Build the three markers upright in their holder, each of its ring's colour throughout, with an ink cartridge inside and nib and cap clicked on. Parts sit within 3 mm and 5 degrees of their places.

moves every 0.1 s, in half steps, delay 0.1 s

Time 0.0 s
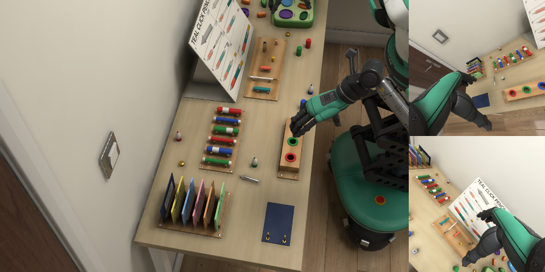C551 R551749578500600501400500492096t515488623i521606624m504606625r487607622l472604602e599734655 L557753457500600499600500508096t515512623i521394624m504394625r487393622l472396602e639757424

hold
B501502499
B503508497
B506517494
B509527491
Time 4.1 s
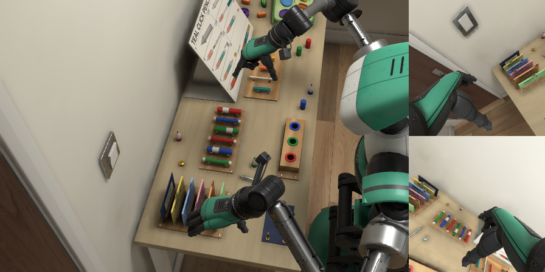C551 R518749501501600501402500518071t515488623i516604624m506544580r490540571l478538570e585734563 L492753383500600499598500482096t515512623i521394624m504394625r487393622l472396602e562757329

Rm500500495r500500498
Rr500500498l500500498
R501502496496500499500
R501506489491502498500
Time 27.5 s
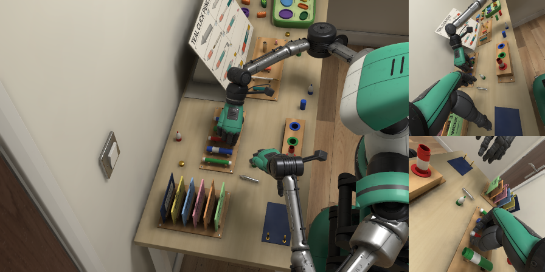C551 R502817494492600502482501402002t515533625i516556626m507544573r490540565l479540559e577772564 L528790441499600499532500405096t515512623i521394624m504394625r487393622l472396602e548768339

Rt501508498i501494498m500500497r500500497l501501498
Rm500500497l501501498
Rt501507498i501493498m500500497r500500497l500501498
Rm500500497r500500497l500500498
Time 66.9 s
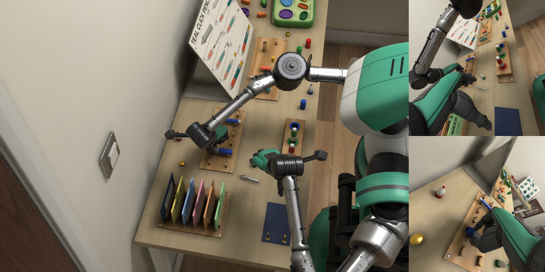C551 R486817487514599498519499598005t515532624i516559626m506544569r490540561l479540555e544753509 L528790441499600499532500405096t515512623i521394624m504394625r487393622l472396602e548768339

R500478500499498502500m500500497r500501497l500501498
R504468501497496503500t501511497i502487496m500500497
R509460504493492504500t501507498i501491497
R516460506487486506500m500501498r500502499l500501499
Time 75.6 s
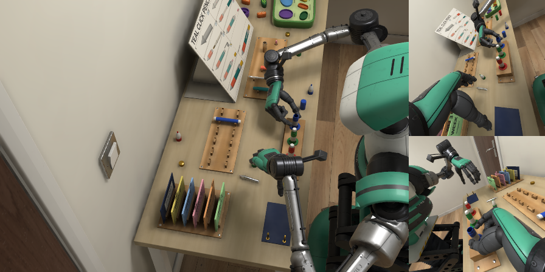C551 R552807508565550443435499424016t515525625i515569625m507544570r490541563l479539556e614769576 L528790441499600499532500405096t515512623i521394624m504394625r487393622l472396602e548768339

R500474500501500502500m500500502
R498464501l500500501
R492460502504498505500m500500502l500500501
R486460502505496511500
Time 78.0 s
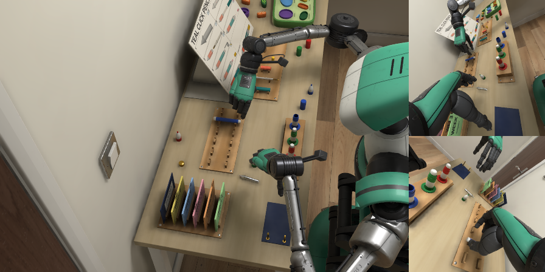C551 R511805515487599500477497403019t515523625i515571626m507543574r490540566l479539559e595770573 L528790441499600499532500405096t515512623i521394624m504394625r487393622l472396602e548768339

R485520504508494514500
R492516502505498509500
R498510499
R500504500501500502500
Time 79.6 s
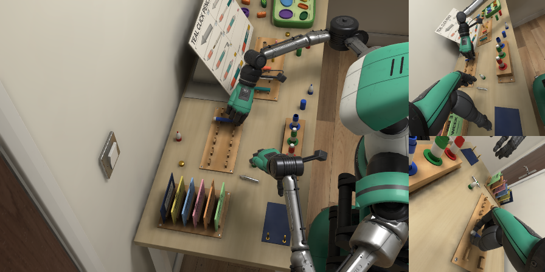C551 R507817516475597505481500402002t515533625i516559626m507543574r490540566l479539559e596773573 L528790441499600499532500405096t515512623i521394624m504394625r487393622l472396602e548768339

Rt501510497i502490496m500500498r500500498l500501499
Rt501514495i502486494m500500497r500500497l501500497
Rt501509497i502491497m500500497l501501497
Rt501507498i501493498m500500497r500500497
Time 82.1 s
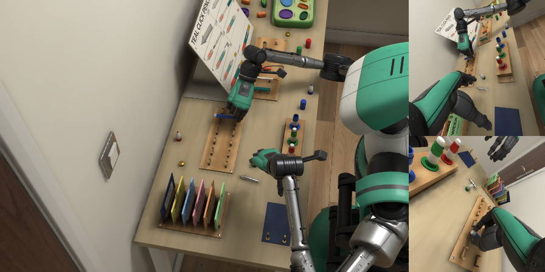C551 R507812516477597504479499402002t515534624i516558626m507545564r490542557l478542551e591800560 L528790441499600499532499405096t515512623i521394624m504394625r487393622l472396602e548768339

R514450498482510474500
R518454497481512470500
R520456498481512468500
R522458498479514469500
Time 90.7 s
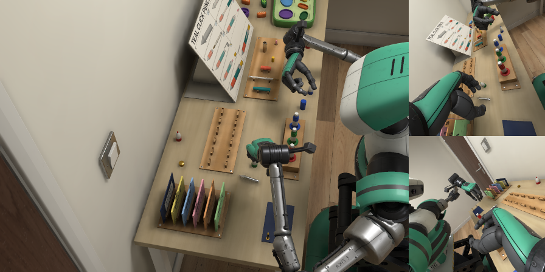C551 R563783520558526423420501440012t515528625i515566626m506543574r490540566l479540559e631805561 L524793453499600499519499402037t515479625i524428626m506426625r490460566l479461560e538772351

R512496511 L487518543501514502500t501485497i499508498m500507498r500500497l500500498
R505498505 L487520541500516500500t500498500i500502500m500501500r500500499l501500500
L486522539500516500500t500491498i500504499m500505499r500500499l500500499
L488522537500514500500t499507501i500495501m500497501r500500502l500500501
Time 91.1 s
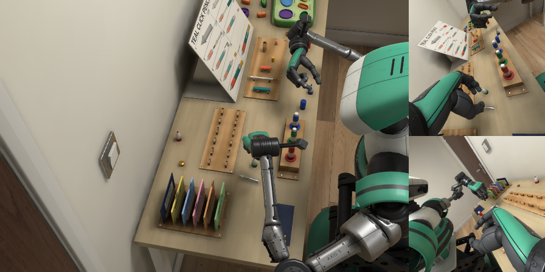C551 R566782523558526423420501440012t515528625i515567626m506543574r490540566l479540559e632805560 L521796462499600499508500400022t516471623i523434624m506432624r490460565l479461558e533774359

L489522534502512501500r500500501
L490522530502512501500i500496501
L491522526500510500500t500503501
L493522521500508500500
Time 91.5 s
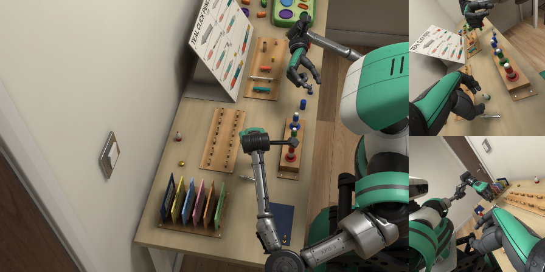C551 R566782523558526423420501440012t515528625i515567626m506543574r490540566l479540559e632805560 L519801469498600500498500400032t515476624i523429625m506430625r490460566l479461559e530777366

L495520518501508502500
L494518514501506502500
L497514511500504500500
L500510506500502500500
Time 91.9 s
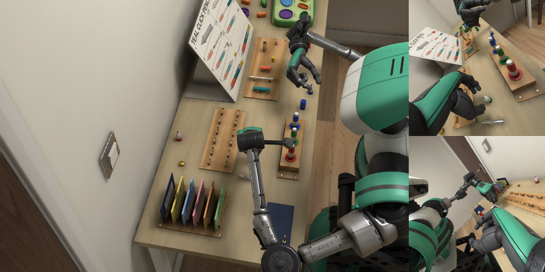C551 R566782523558526423420501440012t515528625i515567626m506543574r490540566l479540559e632805560 L517805473498600500493499400033t515477624i523429625m506429625r490460566l478461559e529779370

L501506502500502500500
L501506502
hold
R500500500
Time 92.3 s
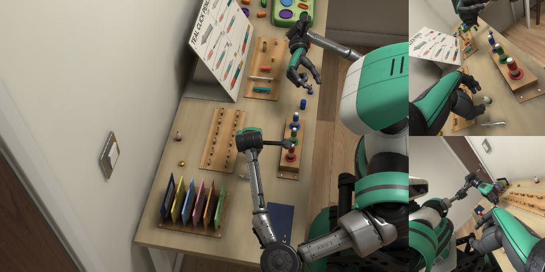C551 R566782523558526423420501440012t515528625i515567626m506543574r490540566l479540559e632805560 L517807474498600499491499400033t515477625i523429625m506429625r490460566l478461559e529780371

hold
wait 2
L500520500t500496500i500503500m500502500
L500538500500502500500t500494500i500505500m500504500
L500548500i500505500m500504500
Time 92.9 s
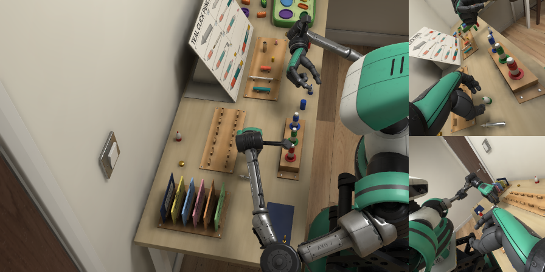C551 R566782523558526423420501440012t515528625i515567626m506543574r490540566l479540559e632805560 L517809474498600499491499400032t515477625i523430625m506430625r490460566l478461559e529781370

L500540500t500495500i500505500m500504500e505512495
L502530499t500495500i500505500m500504500e505506495
L500516500i500505500m500504500
Lt500495500i500505500m500504500
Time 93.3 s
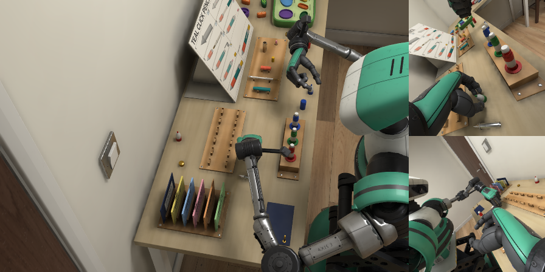C551 R566782523558526423420501440012t515528625i515567626m506543574r490540566l479540559e632805560 L517817474498600499490499400019t515470625i523436625m506435625r490460566l478461559e530784370

L500502500t500495500i500505500m500505500
Lt500495500i500505500m500505500
Lt500500499i500501500m500505500
Lt500498499i500502499m501500500
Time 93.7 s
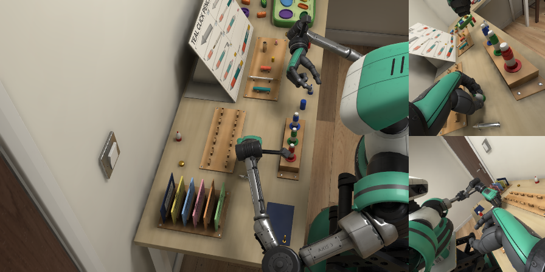C551 R566782523558526423420501440012t515528625i515567626m506543574r490540566l479540559e632805560 L517818474498600499490499400011t515466625i524441626m506440625r490460566l478461559e530784370

Lt501491497i499505498m500502498r500500499
Lt502485496i499507498m500503498r500500497l501500497
Lm500504498
Lr500500497
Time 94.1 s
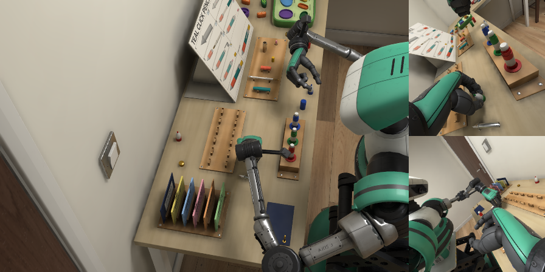C551 R566782523558526423420501440012t515528625i515567626m506543574r490540566l479540559e632805560 L517818474498600499490499400009t515465624i524441626m506441625r490460565l479461559e530784370

Lt501489497i498508497m500505498r500500497l501500498
Ll501500498
L500496500r500500497l500500498
L500488500t502488496r500500497l500500498
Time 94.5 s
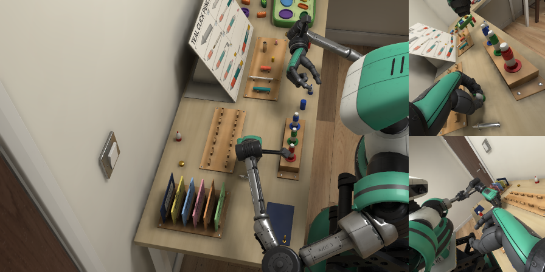C551 R566782523558526423420501440012t515528625i515567626m506543574r490540566l479540559e632805560 L517818474498600499490499400008t514465624i524442626m507441625r490460561l479461555e530784370

L502474501
L507460502t503488496i499506498r500499497l500499498
L516444506502500499500
L529430513
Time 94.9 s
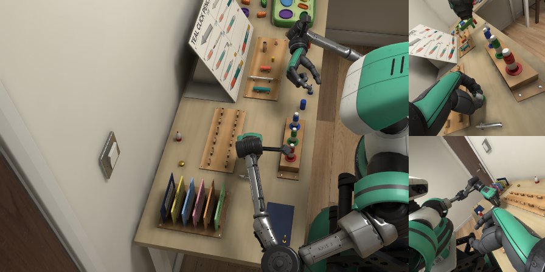C551 R566782523558526423420501440012t515528625i515567626m506543574r490540566l479540559e632805560 L517814474498600499490499400008t514465624i524442626m507441625r491460558l479461553e530782370

L543424521504500499500
L558424529504500501500i498507497r499499499l500499499
L572430534504500501500e484468532
L582438539506500498500e482468540
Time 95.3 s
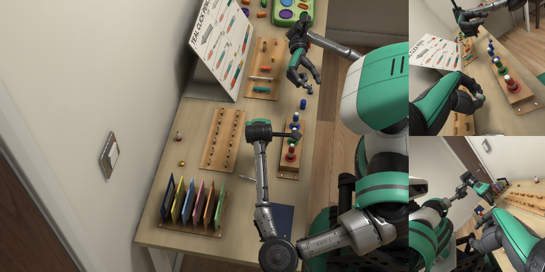C551 R566782523558526423420501440012t515528625i515567626m506543574r490540566l479540559e632805560 L525799478498600502491502400008t515464624i524442626m507441625r490459557l479460552e527778374

L584454541506500498500i498507498r500498499l500499499
L579470538
L565484532504500499500
L550498523504500499500
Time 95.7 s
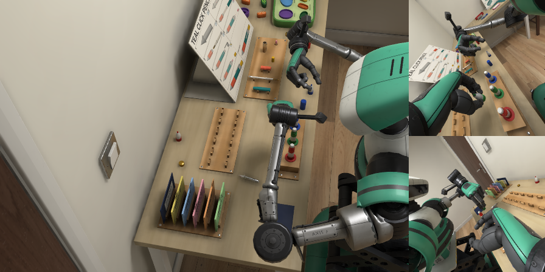C551 R566782523558526423420501440012t515528625i515567626m506543574r490540566l479540559e632805561 L541789487498600505491505401008t515464624i524441626m507441625r490457556l478458551e524772382

L529506515
L514508506
L502508501
L500504500
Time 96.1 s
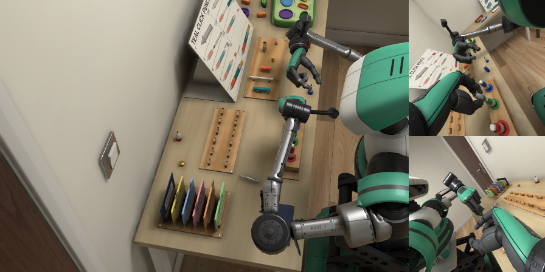C551 R566782523558526423420501440012t515528625i515567626m506543574r490540566l479540559e632805561 L548790490498600507491507401008t515464624i524441626m507441625r490457556l478458551e523772387

hold
hold
L500502500
L500506500502500501500
L500508500503500503500
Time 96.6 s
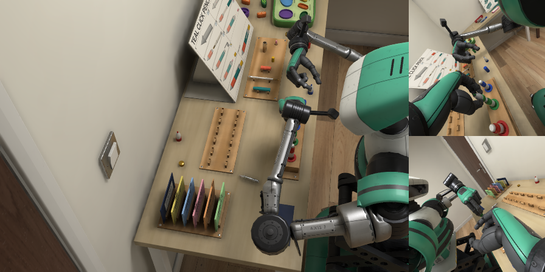C551 R566782523558526423420501440012t515528625i515567626m506543574r490540566l479540559e632805560 L548791490499600507491507401008t515464624i524441626m507441625r490457556l478458551e524773386

L500510500
L502512499
L502512499
L500512500
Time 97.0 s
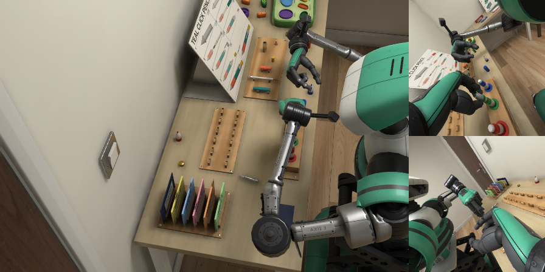C551 R566782523558526423420501440012t515528625i515567626m506543574r490540566l479540559e632805560 L548793490497600508491508401008t515464624i524441626m507441625r490457556l478458551e524774386

L500512500
L500512500
L502512499
L500512500
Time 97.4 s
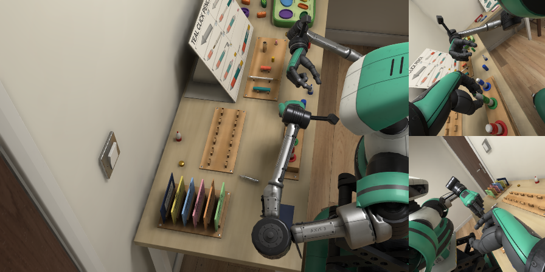C551 R566782523558526423420501440012t515528625i515567626m506543574r490540566l479540559e632805560 L548795490497600508491508401008t515464624i524441626m507441625r490457556l478458551e524775385

L500510500i499509498m499505498
L499510498t503487496i499509497m499506498
L500494500t502489497m499505498
Lm500505498
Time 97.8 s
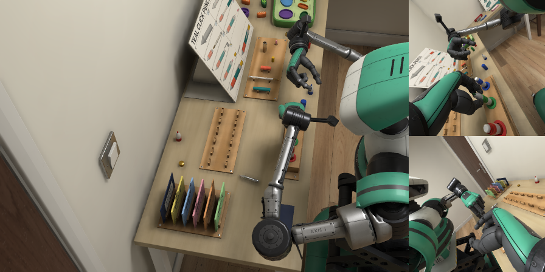C551 R566782523558526423420501440012t515528625i515567626m506543574r490540566l479540559e632805560 L548797490497600508491508401008t515464624i525441626m506441625r490457556l478458551e524776385

Lm500504498
Lt503488496
hold
hold
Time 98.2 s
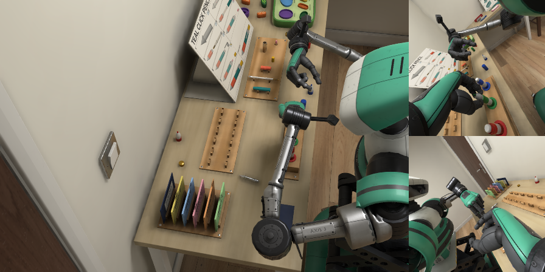C551 R566782523558526423420501440012t515528625i515567626m506543574r490540566l479540559e632805560 L548796490497600508491508401008t515465625i525442626m506442624r490457556l478458551e524776385

L500496500
L500492500
L500492500502500501500
L501496498509500504500
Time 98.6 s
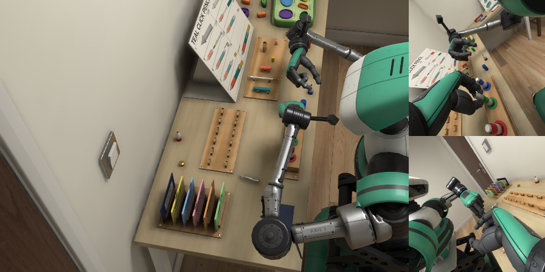C551 R566782523558526423420501440012t515528625i515567626m506543574r490540566l479540559e632805560 L548795490497600508491508401008t515465624i525442626m506442624r490457556l478458551e524775385

L501502498512500505500
L501508498
L502510499
L502512499
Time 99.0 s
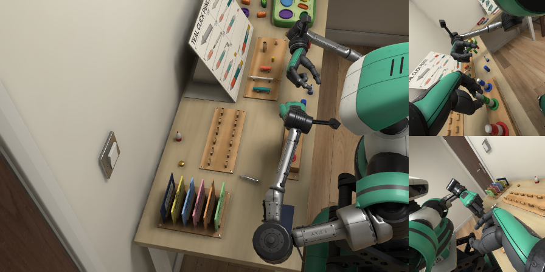C551 R566782523558526423420501440012t515528625i515567626m506543574r490540566l479540559e632805560 L548795490494599514491513401008t515465624i525442626m506442624r490457556l478458551e525777383

L500510500t502488496
Lt502487496i497509497m500505498
Lt502486496i497510497m500506498
Lt503486495i497511496
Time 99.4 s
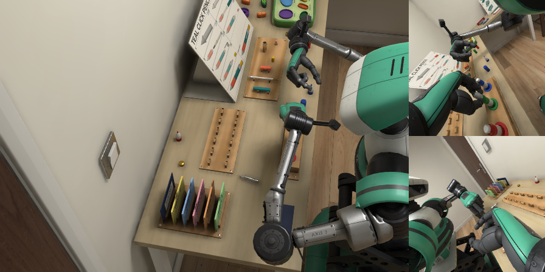C551 R566782523558526423420501440012t515528625i515567626m506543574r490540566l479540559e632805560 L548796490494599514491514401007t515463624i525441626m506441625r490457556l478458551e525778382

Lm500507497
hold
hold
Lt503485495i497512496
L500512500t504480493i497514495m500509496
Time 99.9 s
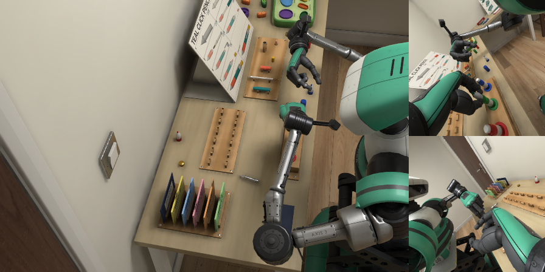C551 R566782523558526423420501440012t515528625i515567626m506543574r490540566l479540559e632805560 L548796490494599514491514401007t515463624i524441626m506441625r490457556l478458551e525778382

L500516500i497515494
L499520498m500510496
L500514500t503479492
L502518499
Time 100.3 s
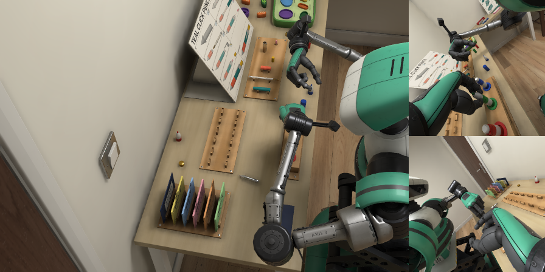C551 R566782523558526423420501440012t515528625i515567626m506543574r490540566l479540559e632805560 L548798490494599514491514401007t515464624i524442626m506442624r490457556l478458551e525778382

L500520500
L500522500
L500522500t503478491i497512495
L500524500
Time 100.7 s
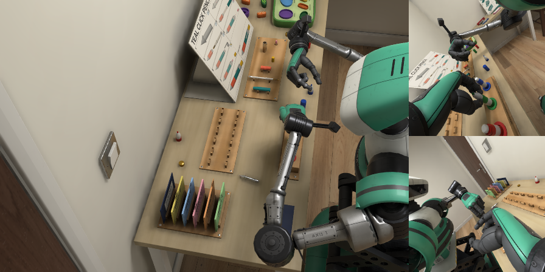C551 R566782523558526423420501440012t515528625i515567626m506543574r490540566l479540559e632805560 L548798490494599515490514402007t514464624i524442626m506442624r490457556l478458551e525779382

hold
hold
L500514500t502486495i498508497m500505498
L500506500t500498500i500501500m500501500
L500504500t500501500i500499500m500499500
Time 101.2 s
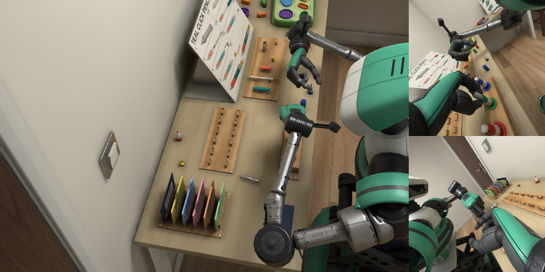C551 R566782523558526423420501440012t515528625i515567626m506543574r490540566l479540559e632805560 L549798490494599515490514401007t514463624i524441626m506441624r490457556l478458551e525779382

L500504500t500502500i500499500m500499500
Lt500502500i500498500m500498500
Lt500503500i500498500m500498500
Lt500507500i499494499m500493500r500502502l500501502
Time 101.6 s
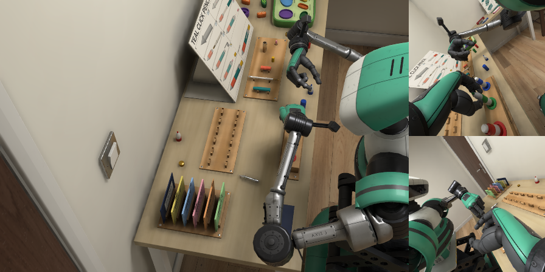C551 R566782523558526423420501440012t515528625i515567626m506543574r490540566l479540559e632805561 L548798490494599514491513401012t514466624i525439626m506440624r490457556l478458551e525779382

Lt501508500i499493499m500491501r500501504l500501503
Lt501505500i499495500m500494501r500502507l501502506
Li500499500m500500501r500501506l501501503
Rt500497500i500503500m500500502 Lr500501503
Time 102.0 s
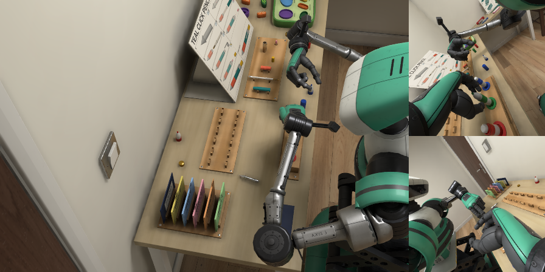C551 R566782523558526423420501440012t515528625i515567626m506543574r490540566l479540559e632805561 L548799490495599514490513401026t515473624i523432625m506432625r490459561l478460555e525779382

Rt500487502i501515502m499501517 Lr500500502l500500502
Rt500473501i504528501m498519539 Lr500500502l500500503
Rt500466499i508533499m497550547
Rt500472497i507524497m500556534 Lr500500502
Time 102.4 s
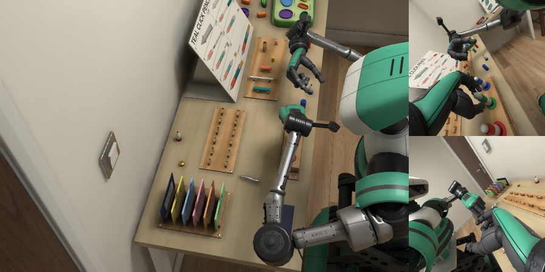C551 R566782523558526423420501440044t515510627i517587628m505550603r490540566l479540559e632805561 L548799490495599514490513401025t515473624i524433625m506434625r490459564l478460558e525779382

Ri505513497m502545512 Ll500500501
Rm503522500
hold
Ll501501501
